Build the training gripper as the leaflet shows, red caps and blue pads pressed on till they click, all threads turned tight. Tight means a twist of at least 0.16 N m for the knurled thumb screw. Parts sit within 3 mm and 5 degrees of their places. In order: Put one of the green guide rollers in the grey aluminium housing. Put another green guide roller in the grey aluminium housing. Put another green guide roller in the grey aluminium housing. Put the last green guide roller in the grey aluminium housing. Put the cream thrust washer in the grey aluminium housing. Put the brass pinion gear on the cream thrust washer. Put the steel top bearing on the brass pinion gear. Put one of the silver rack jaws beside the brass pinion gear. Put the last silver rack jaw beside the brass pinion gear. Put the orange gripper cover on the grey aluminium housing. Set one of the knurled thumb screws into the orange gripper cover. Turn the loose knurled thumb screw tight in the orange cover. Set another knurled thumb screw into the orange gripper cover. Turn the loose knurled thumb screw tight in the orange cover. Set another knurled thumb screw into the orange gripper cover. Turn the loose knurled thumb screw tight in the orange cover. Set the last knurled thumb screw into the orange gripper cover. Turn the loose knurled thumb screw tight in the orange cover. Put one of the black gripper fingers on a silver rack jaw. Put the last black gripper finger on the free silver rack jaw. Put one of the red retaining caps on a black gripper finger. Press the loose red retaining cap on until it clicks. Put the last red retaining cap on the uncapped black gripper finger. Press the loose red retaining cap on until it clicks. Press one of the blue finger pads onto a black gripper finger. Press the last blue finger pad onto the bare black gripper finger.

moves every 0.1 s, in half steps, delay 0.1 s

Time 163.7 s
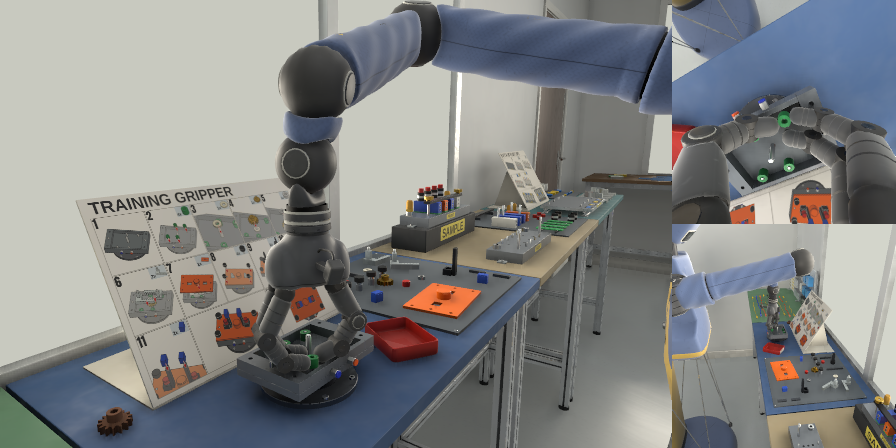C511 R492574391501600497408499460009t500482658i515516659m485510659e540451483

Rt500497501i500504501
Rt500497501
R502496497t500497501i500504502
R502486497t500497501i500504502
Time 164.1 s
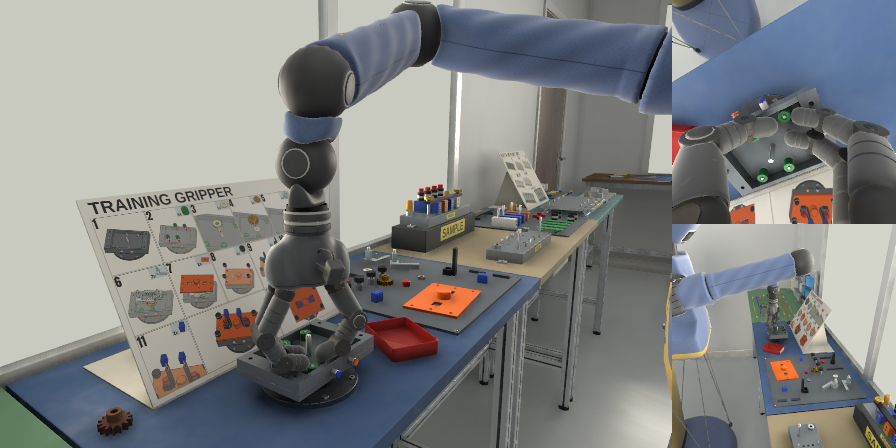C511 R492574391501600497408499460012t500480658i515518659m485512659e540451483

R502470497
R501452498t500500501i500498500m500504500
R507450511500502500500t500497500i500501500m500510501e519468512
R515464527500504500500t500498500e528474526
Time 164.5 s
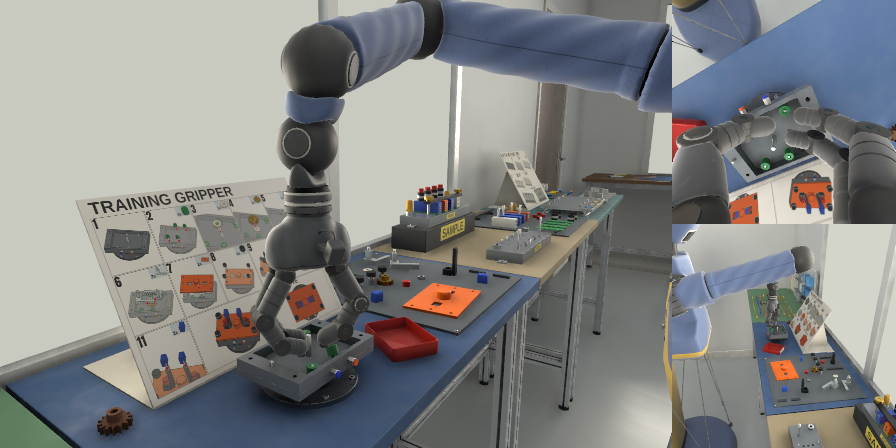C511 R493566392500600497408499460017t500478659i515520660m485515659e543445484

R526480551500506500500
R538494572500508500500m500503500
R546502588501510498500
R546506594501512498500e565502576
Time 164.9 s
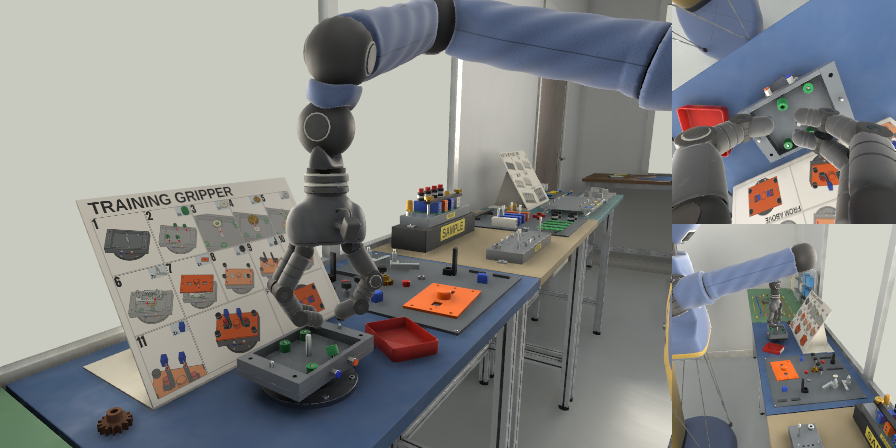C511 R500564407500600497406499466023t500476659i515522660m485521660e553444498

R548506595501512498500e571500575
R547504592503512500500e572502571
R547506592503512500500e576508572
R547504592501510498500e580508567
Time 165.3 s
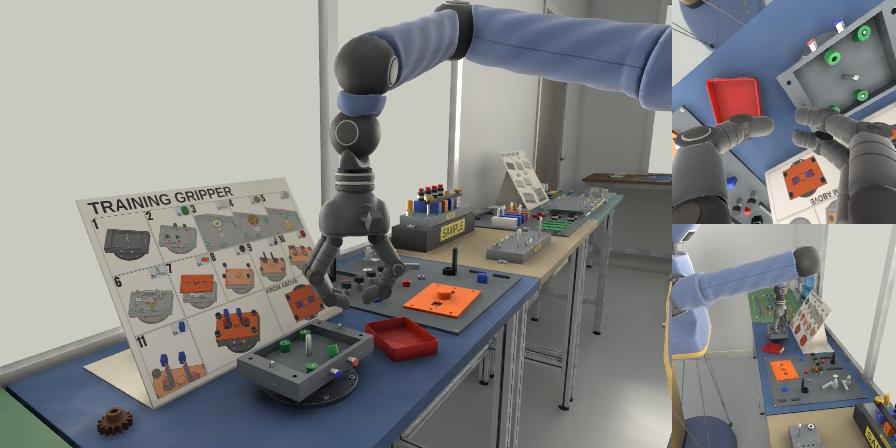C511 R510566428499600497403499474023t500476659i515522660m485522660e569444513

R548504595501510498500e585508566
R548504595501512498500e586510562
R546504594503512500500e587510557
R542504593503510500500e586510552
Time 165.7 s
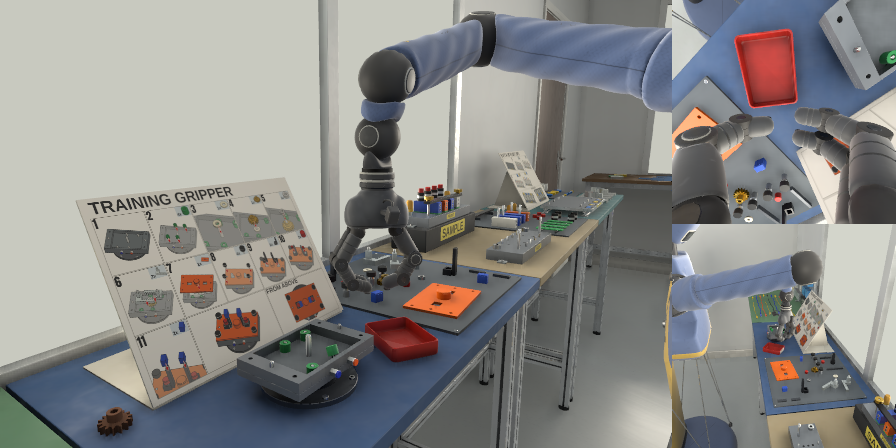C511 R521567449499600498402499483023t500476659i515522660m485522660e589446527

R538504595501510498500e589512549
R531504594501512498500e582512541
R523504598503512500500e579512536
R515504598503512500500e571512529
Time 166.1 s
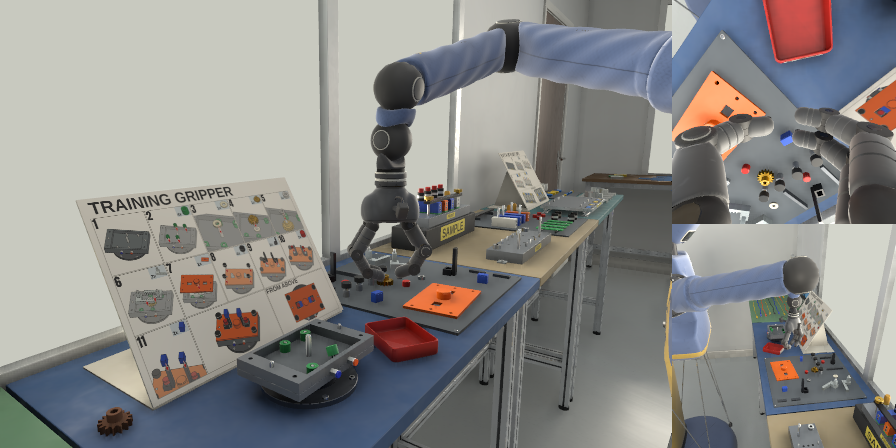C511 R527569470500600498400499491023t500476659i515522660m485522660e607448536

R510504601503512500500e564512525
R503504601503510500500e555512520
R496504600503510500500e545514517
R489504603503512500500e533516513
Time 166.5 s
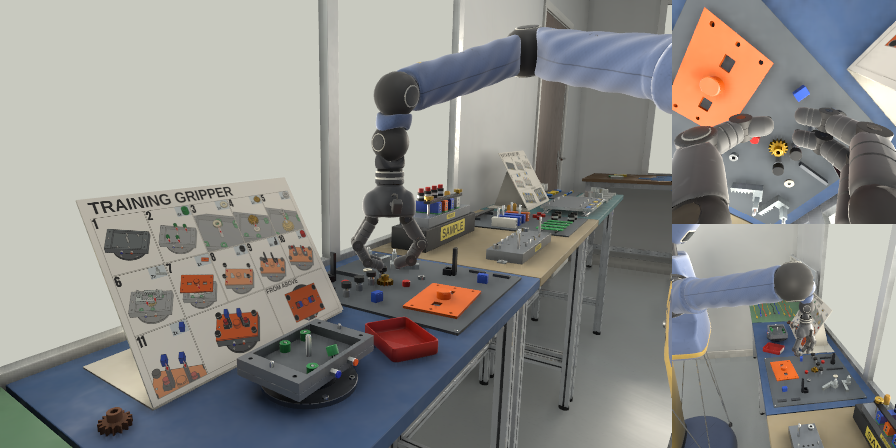C511 R528570493500600499400500499023t500476659i515522660m485522660e619450541

R484502602503512500500e525512510
R482504602503512500500e519510507
R480504604503512500500e515510507
R480504601503510500500e506514505
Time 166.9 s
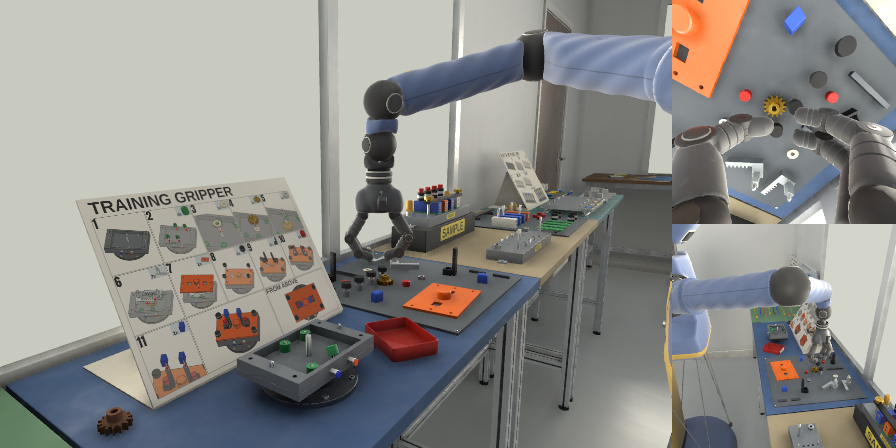C511 R525572516501600499400501508023t500476659i515522660m485522660e624452543

R483504591504510501500e500512503
R487506576504508501500e500510503
R490514553502506501500e496512502
R494530528e490522503
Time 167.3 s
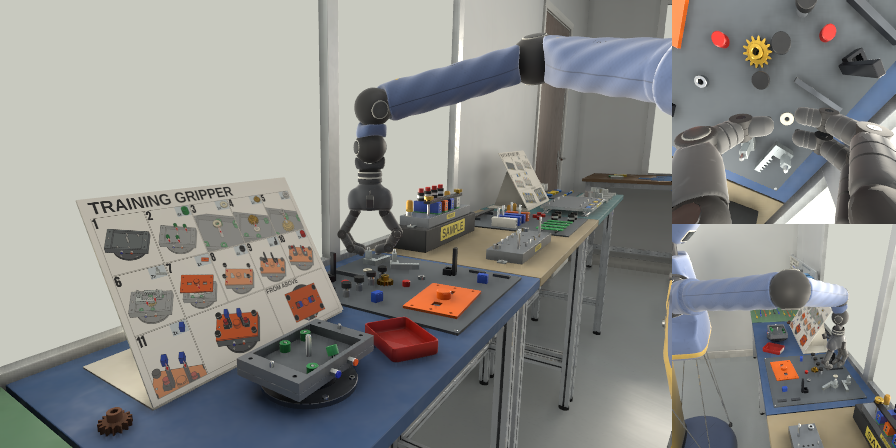C511 R522574533501600499401501514023t500476659i515522660m485522660e624454543

R497536510
R500528500
R500514497
R501504496
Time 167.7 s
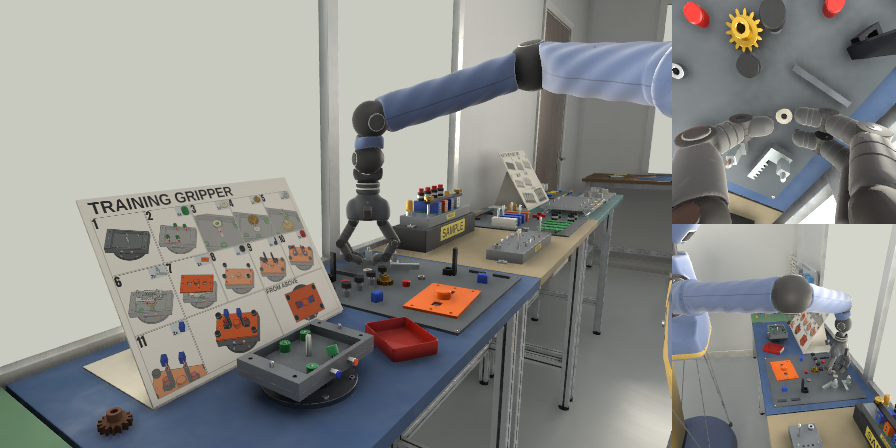C511 R521581535501600499401501514023t500476659i515522660m485522660e623457543

R501500496
hold
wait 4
R501504498
R501512498502502501500
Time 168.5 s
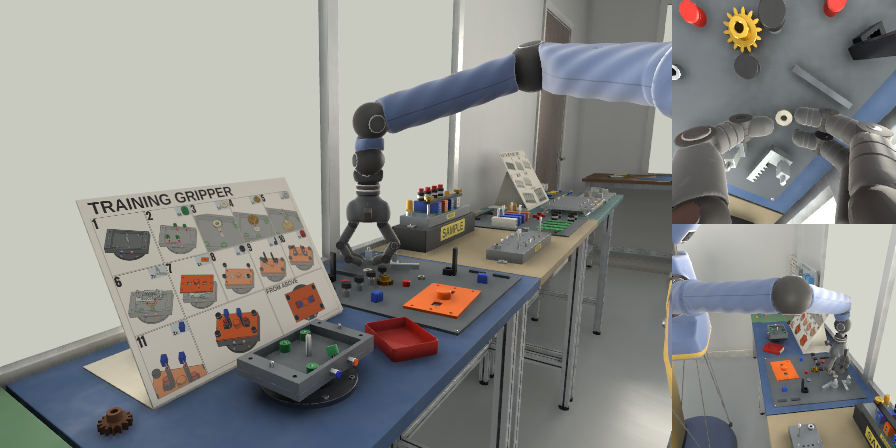C511 R521581535500600500401500514023t500476659i515522660m485522660e623458544

R501516498
R501518498
R501514498
R500508497
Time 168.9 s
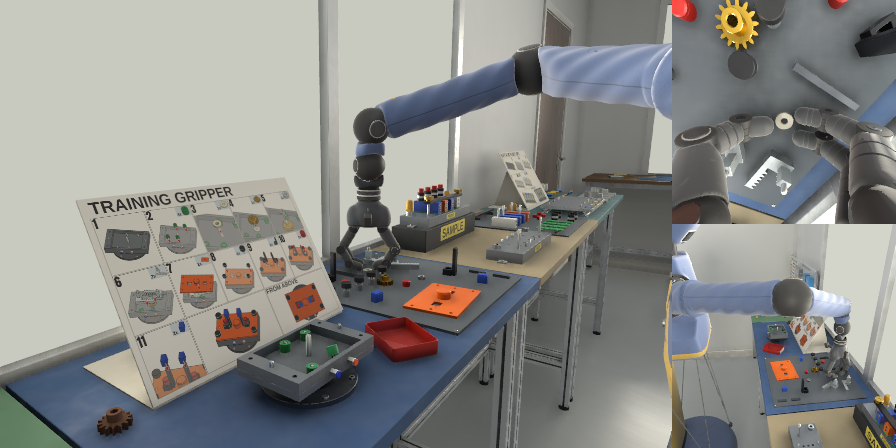C511 R521586535500600500401500515023t500476659i515522660m485522660e623461544

hold
Ri500501500
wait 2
R500500497i500501501m500501501
R500498497t500504501i500497501m500497501
Rt500505501i500496501m500496501
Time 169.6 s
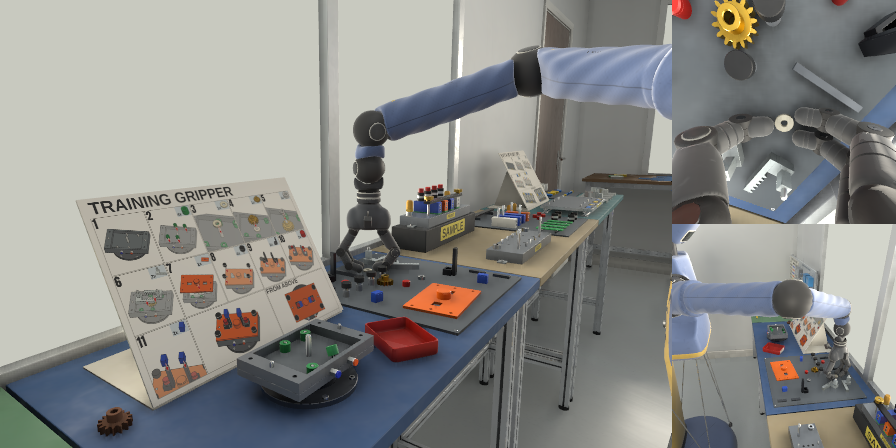C511 R521586535500600500401500515022t500477658i515521660m485521660e622461544

R501498498i500495500m500495500
Rt500504500i500495500m500495500
Rt500503500i500495500m500495500
Rt500499500i500495500m500495500
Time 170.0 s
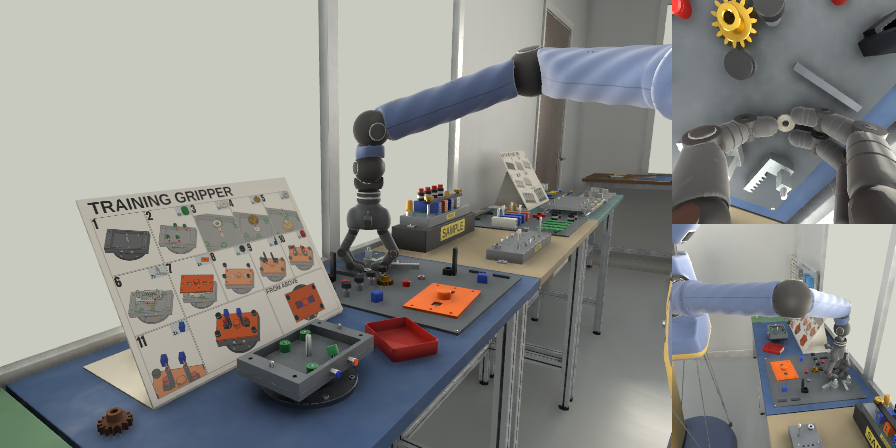C511 R521586535500600500401500515012t500482659i515516661m485516661e622461544

Ri500499499m500499499
Rt500501498i500499498m500499498
hold
Rt500503499i500498499m500498499
hold
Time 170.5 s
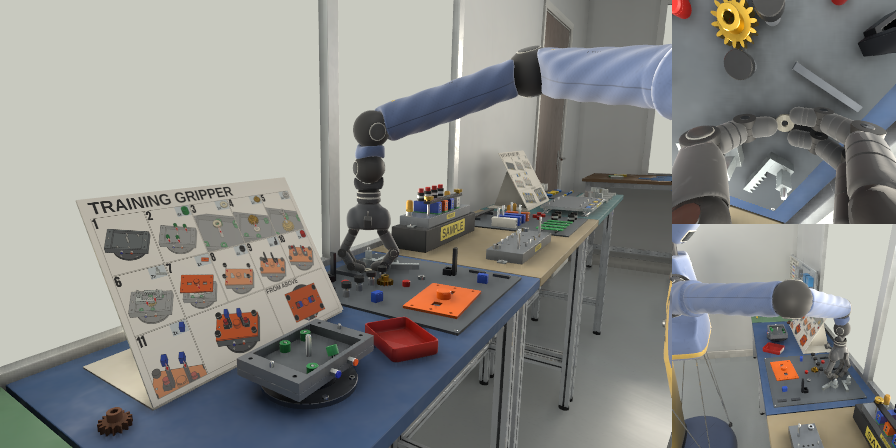C511 R521586535500600500401500515013t500481658i515516660m485516660e623461544

hold
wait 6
R501490496
R501482496
R500472497
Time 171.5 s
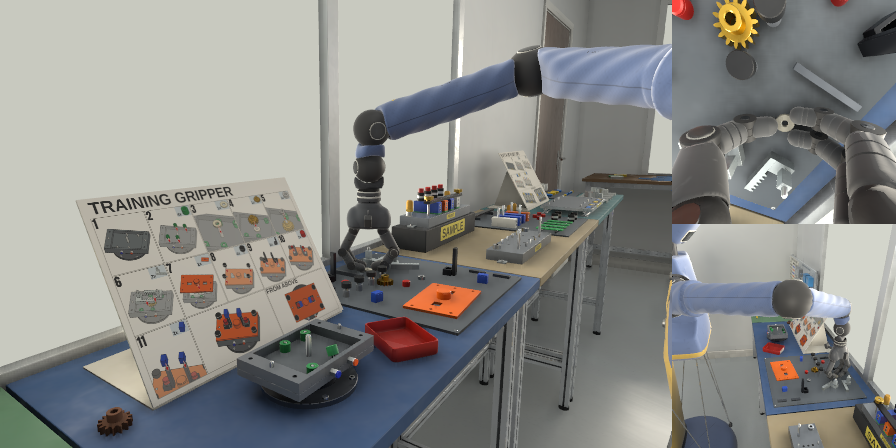C511 R521584535500600500401500515012t500481658i515516660m485516660e623460544

R501462496e498482496
R501454488501498498500
R504452475501496498500
R508464451500490500500
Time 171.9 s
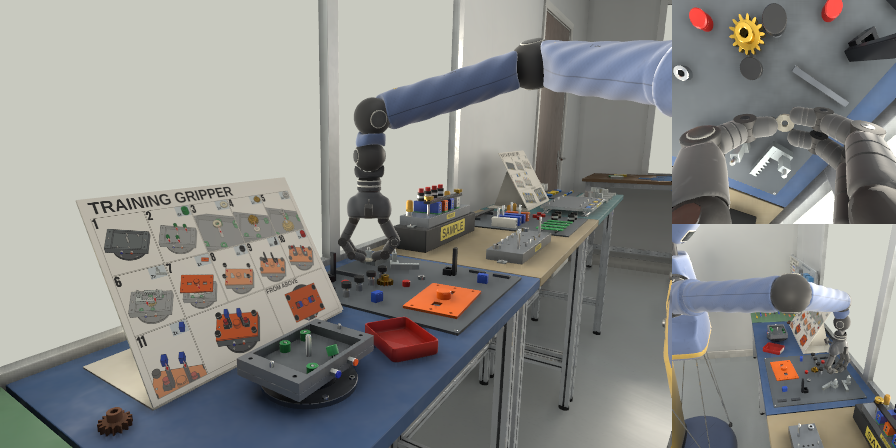C511 R522576533500600501401500514012t500481658i515516660m485516660e624455543

R513482427500484500500
R515490408500480500500e495490496
R518490395498478499500e485490493
R518490388498476499500e482492494
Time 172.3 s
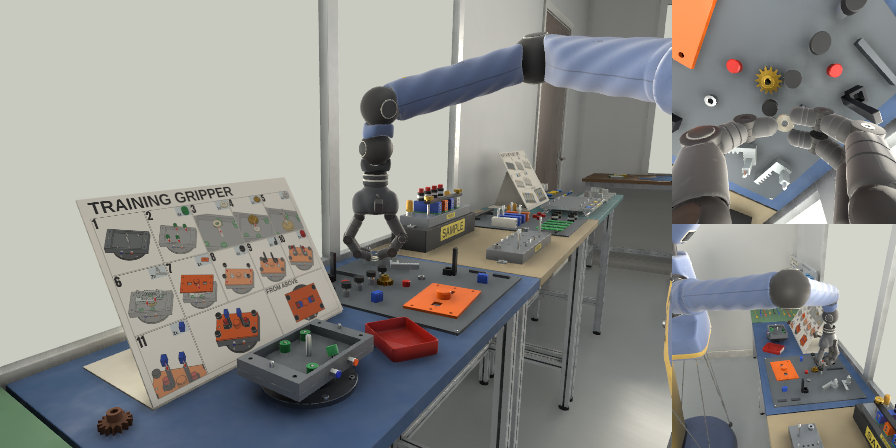C511 R525573514500600501400500500012t500481658i515516660m485516660e623452542

R519492391498476499500e478496493
R517494389498478499500e472494491
R513492391498478499500e464494487
R505492392498476499500e455494486
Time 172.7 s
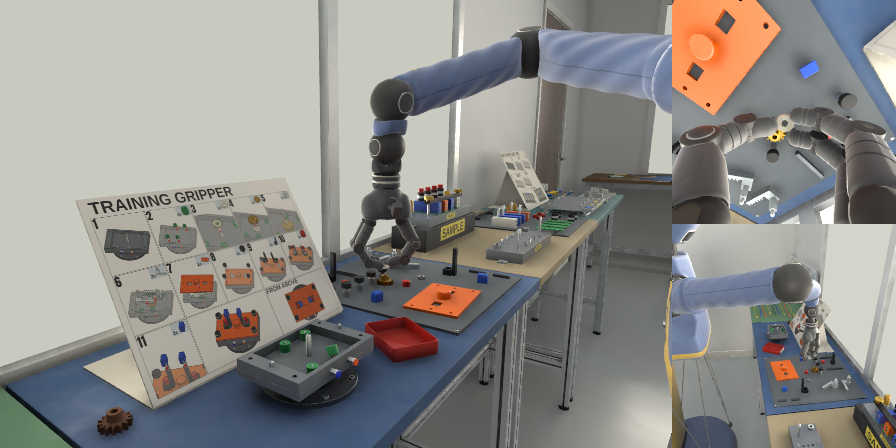C511 R528572491500600501402500482012t500481658i515516660m485516660e617449540

R498492392498476499500e446492481
R491492394498476499500e437494477
R482492395498476499500e431494472
R473492398498478499500e424494467
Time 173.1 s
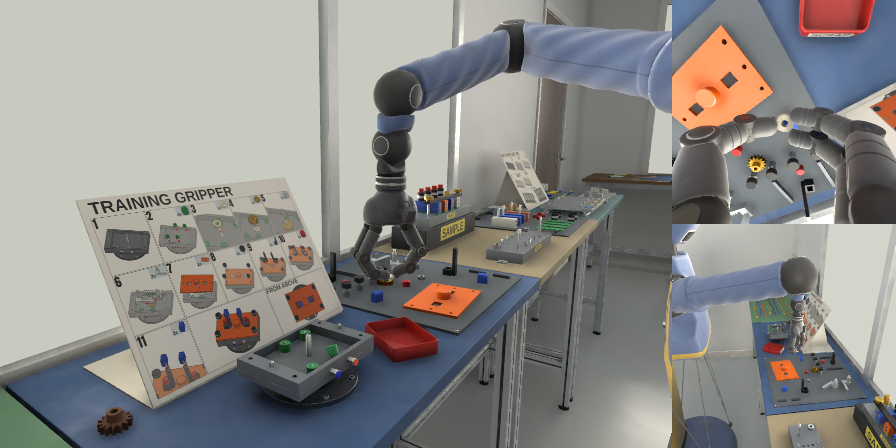C511 R526571469500600501406500465012t500481658i515516660m485516660e602447534

R469492400498478499500e421494462
R459492400500476500500e416494455
R451492404500476500500e414494448
R448492404500478500500e418498449
